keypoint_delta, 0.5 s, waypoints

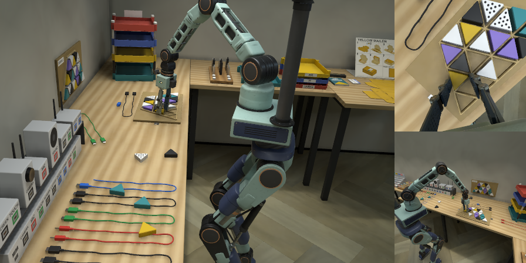R -127 744 1828, -9 99 5, 50 1 87, 52. Base. Camera 788, 3 43 90, 100 -7 0

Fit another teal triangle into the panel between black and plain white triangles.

R494468458497500490505500510 B500500500
